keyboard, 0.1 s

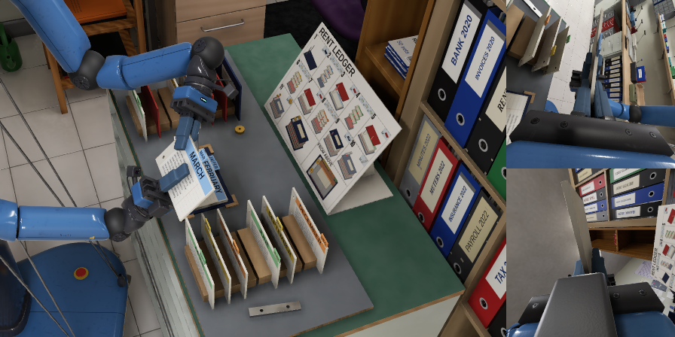R -90 1058 906, 71 -69 13, 65 72 24, 9. L -100 1046 971, -20 46 -86, -65 -72 -24, 9. Base. Camera 1309, 4 75 66, 100 -5 0

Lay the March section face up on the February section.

R> x8 L> z13
